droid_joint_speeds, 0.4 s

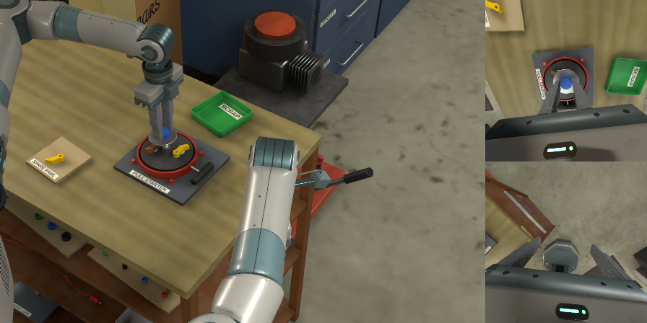R joints 107 13 -88 86 -74 97 -106, 603 11 262, 0 0 -100, 0 -100 0, 128. L joints -20 93 20 114 92 -88 166, 433 555 101, 0 0 -100, 63 78 0, 30. Torso joints 686. Base. Camera 436 -829 1382, 10 70 -71, 99 -13 1

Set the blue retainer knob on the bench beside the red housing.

[-0.01, 0.01, 0.00, 0.00, 0.00, 0.00, 0.00, 0.00, -0.29, -0.65, 0.83, -0.19, -0.43, -0.65, -0.80, 1.00, 0.002, 0.000, 0.000, 0.000]
